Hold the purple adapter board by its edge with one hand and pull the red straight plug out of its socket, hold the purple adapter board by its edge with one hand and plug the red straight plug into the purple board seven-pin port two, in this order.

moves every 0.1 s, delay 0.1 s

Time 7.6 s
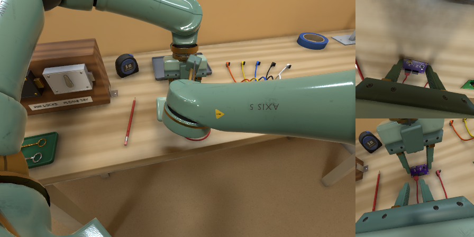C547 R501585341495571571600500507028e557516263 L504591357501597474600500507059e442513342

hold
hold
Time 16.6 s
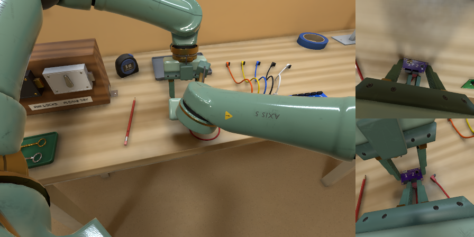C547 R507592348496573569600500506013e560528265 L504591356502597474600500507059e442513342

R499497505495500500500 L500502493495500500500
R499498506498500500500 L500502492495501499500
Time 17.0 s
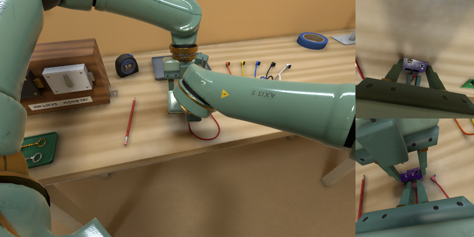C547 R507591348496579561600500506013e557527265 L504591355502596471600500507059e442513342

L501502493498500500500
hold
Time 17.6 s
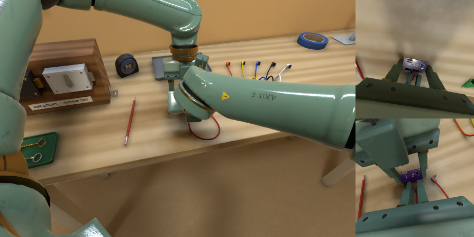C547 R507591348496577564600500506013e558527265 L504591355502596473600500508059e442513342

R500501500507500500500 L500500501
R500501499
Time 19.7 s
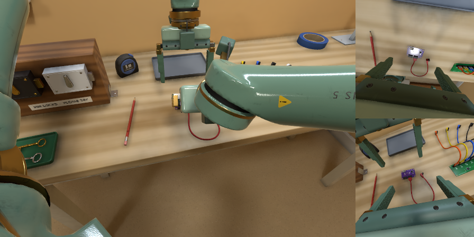C547 R514573335496571571600500506110e572512256 L504570358502597474600500507110e439507339

R508488484 L500486502
R504494492 L500494501
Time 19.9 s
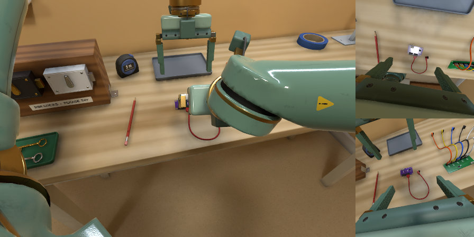C547 R517569330496571571600500506110e577508253 L504566359502597474600500507110e439505339

R502498497
hold
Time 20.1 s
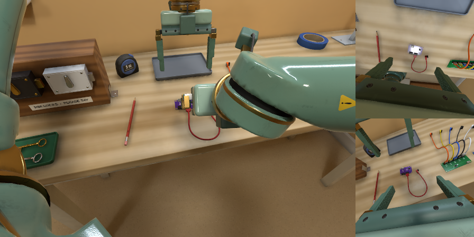C547 R518567328496571570600500506110e578506251 L504564359502597474600500507110e440504338

hold
L499508498500500500478
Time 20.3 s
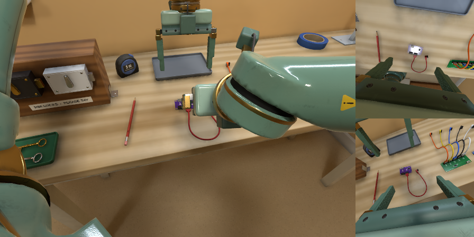C547 R518568328496571570600500506110e578506251 L504564359502597474600500507110e440504338

L499517496500500500460
L499529494
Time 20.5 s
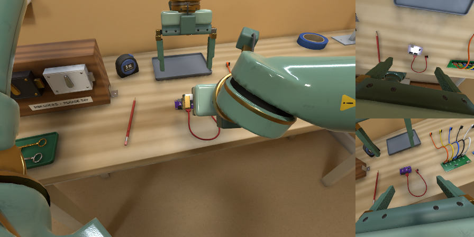C547 R518568328496571570600500506110e578506251 L504565359502597474600500507105e440505339

L500536493500500500494
L500539493e498520507
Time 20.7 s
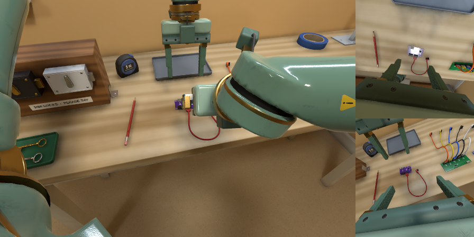C547 R518568328496571570600500506110e578506251 L504571358502597474600500507070e439507339

L500536495e498519507
L500531496
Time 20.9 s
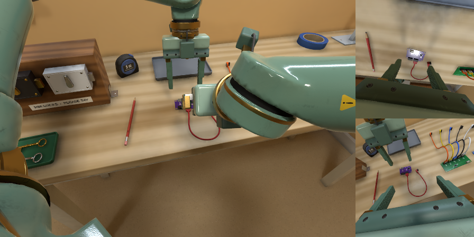C547 R518567328496571570600500506110e578506251 L504579356501597474600500507068e439510341

L500524497501500499497
L500517498
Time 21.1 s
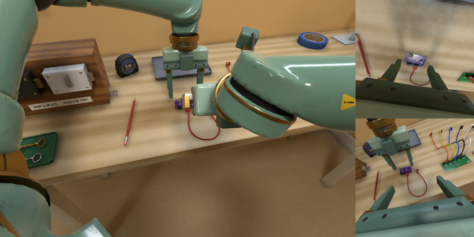C547 R518567328496571570600500506110e578506251 L504586356501596474600500507068e439514341

L500510499
L500504499
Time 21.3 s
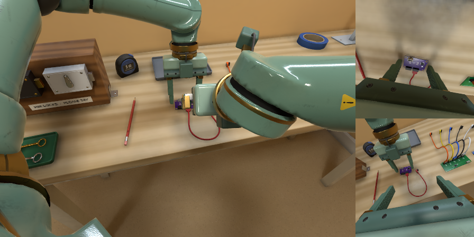C547 R518567328496571570600500506110e578506251 L504590355502597474600500507065e439515342

hold
hold
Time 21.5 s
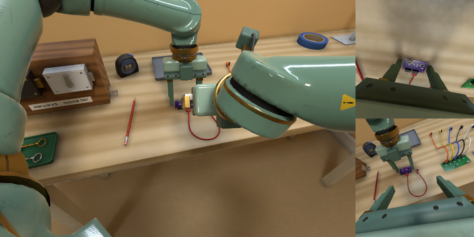C547 R518567328496571570600500506110e578506251 L504591355502597474600500507065e440516342

L500499500500500500460
L500499500500500500460
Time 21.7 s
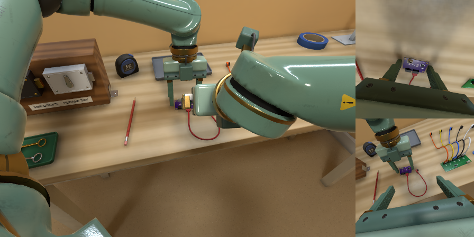C547 R518567328496571570600500506110e578506251 L504591355502597474600500507065e439516342

L500499499500500500460
L499499499500500500490
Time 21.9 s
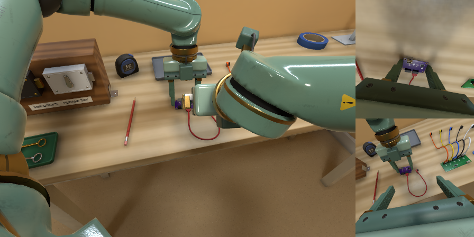C547 R518567328496571570600500506110e578506251 L504591355502597474600500507059e440516342

L499499500500500500490
L500500500500504500490
L500500499500509500500
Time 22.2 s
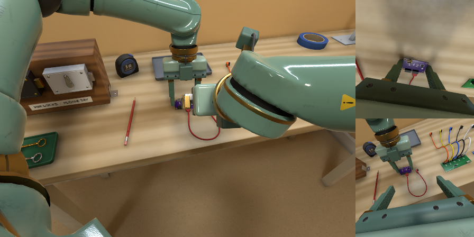C547 R518567328496571570600500506110e578506251 L504591355502597474600500507059e439516342

L500500499500514500500
L500499500500517500500
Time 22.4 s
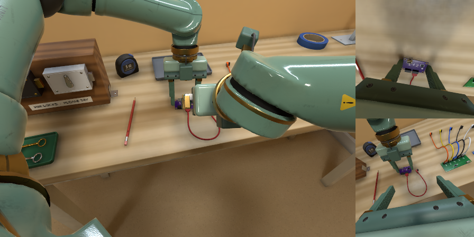C547 R518567328496571570600500506110e578506251 L504591355500597474600500501059e440516342

L500500500500519500500
L501500499500518500500
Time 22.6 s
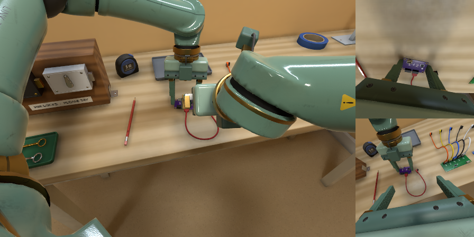C547 R518567328496571570600500506110e578506251 L504591355497597474599500489059e442516343

L500500499500514500500
L500500500500509500500
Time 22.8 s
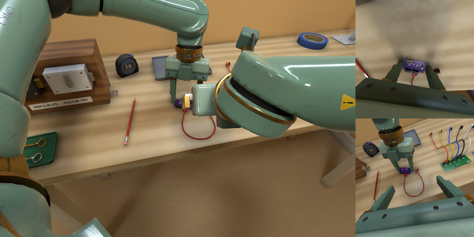C547 R518567328496571570600500506110e578506251 L504591355494597475597500476059e444516343

hold
hold
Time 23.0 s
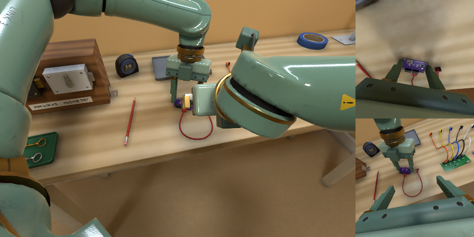C547 R518567328496571570600500506110e578506251 L504591355492596475595500469059e445517343

hold
hold
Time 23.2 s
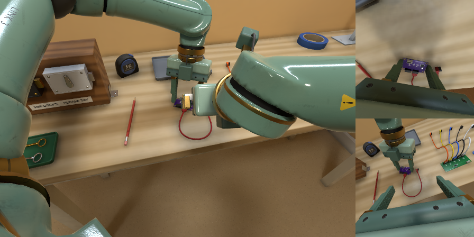C547 R518567328496571570600500506110e578506251 L504591355491596475595500468059e445517343

L500499499500500499511
hold
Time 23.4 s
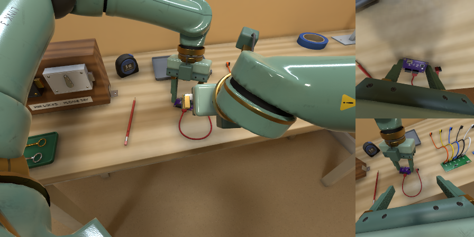C547 R518567328496571570600500506110e578506251 L504591355492596475595500468059e445517343

hold
hold
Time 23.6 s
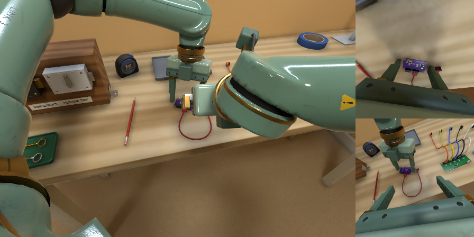C547 R518567328496571570600500506110e578506251 L504591355492597475595499468070e444517343

L500498500
L500496500
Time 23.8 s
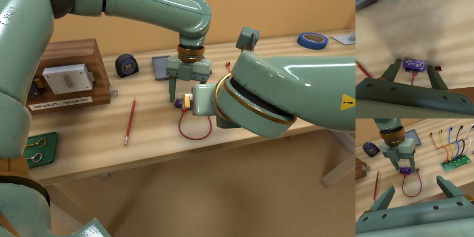C547 R518567328496571570600500506110e578506251 L504591355492597475595499468070e444517343

L500488500500500500506e499496499
L500476501e497493498
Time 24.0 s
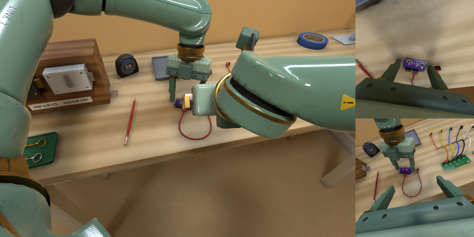C547 R518567328496571570600500506110e578506251 L504590355492597475595499468070e444516343

L501463503500500500534
L502455505
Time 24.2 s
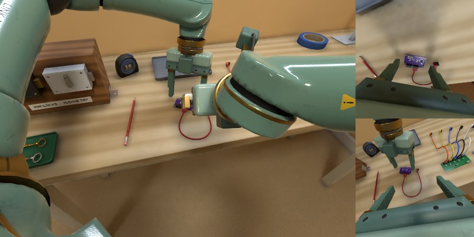C547 R518567328496571570600500506110e578506251 L504584356492597475595499468090e444515342

L502455506
L502461506500500501500e503489496
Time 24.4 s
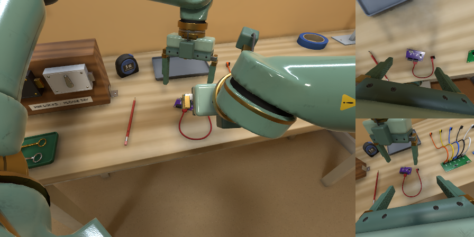C547 R518567328496571570600500506110e578506251 L505575357493597475595499468110e444511341

L501472505e502498499
L501483503e503500500
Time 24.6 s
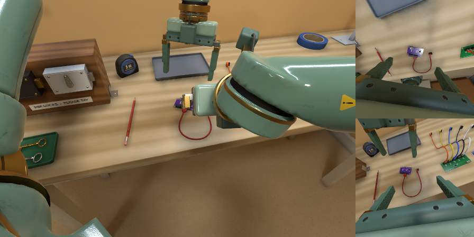C547 R518568328496571570600500506110e578507251 L505567358492597475595499468110e445508340

L500491501e503501501
L500495500
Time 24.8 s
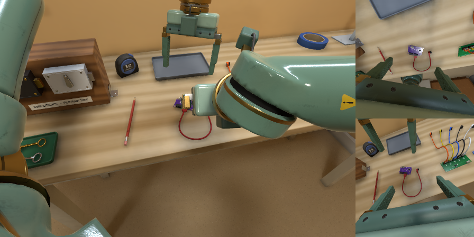C547 R518567328496571570600500506110e578506251 L505564359492597475595500468110e445508340

hold
hold
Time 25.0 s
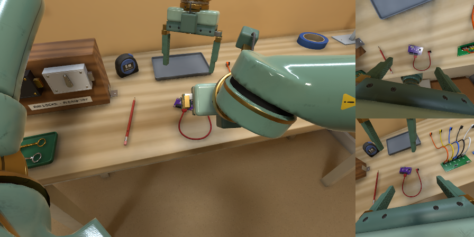C547 R518567328496571570600500506110e578506251 L505563359492597475595500468110e445508340

hold
hold
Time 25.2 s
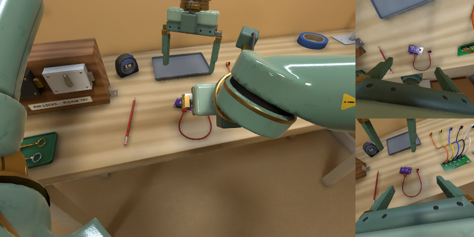C547 R518567328496571570600500506110e578506251 L505564359492597475595500468110e445508340

hold
hold
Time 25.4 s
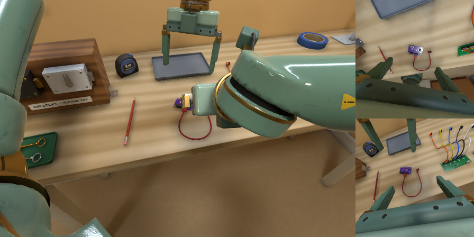C547 R518567328496571570600500506110e578506251 L505564359492597475595500468110e445508340

hold
hold
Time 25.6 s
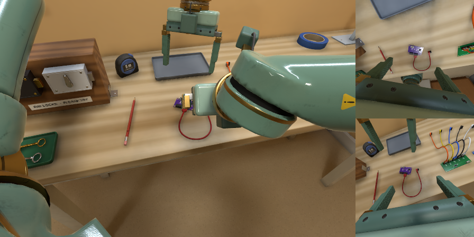C547 R518567328496571570600500506110e578506251 L505564359492597475595500468110e445508340

done
